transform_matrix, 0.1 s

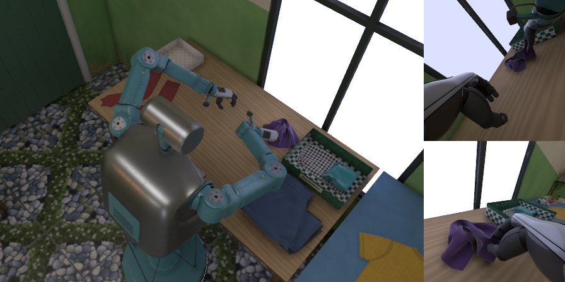R 661 -100 56, 49 17 -85, 47 -88 9, 0, tips 15 43 122, 21 55 124, 5 53 123. L 624 158 102, 15 -9 -98, -85 50 -18, 40, tips 15 -19 124, 21 -74 126, 4 -74 125. Base. Camera -347 -609 1538, 43 38 -82, 69 -72 3
right matrix: 0.735 0.469 0.490 0.661 0.445 -0.878 0.174 -0.100 0.512 0.090 -0.854 0.056; gripper: 0.000; thumb: 0.015 0.043 0.122; index: 0.021 0.055 0.124; middle: 0.005 0.053 0.123
left matrix: -0.510 -0.847 0.149 0.624 -0.860 0.501 -0.093 0.158 0.004 -0.175 -0.984 0.102; gripper: 0.040; thumb: 0.015 -0.019 0.124; index: 0.021 -0.074 0.126; middle: 0.004 -0.074 0.125
base: 0.000 0.000 0.000

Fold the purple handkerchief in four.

right matrix: 0.698 0.545 0.465 0.657 0.542 -0.826 0.156 -0.105 0.469 0.143 -0.872 0.066; thumb: 0.017 0.057 0.116; index: 0.020 0.043 0.119; middle: 0.005 0.050 0.122
left matrix: -0.510 -0.847 0.149 0.624 -0.860 0.501 -0.093 0.158 0.004 -0.175 -0.985 0.102; index: 0.021 -0.074 0.125; middle: 0.004 -0.073 0.125
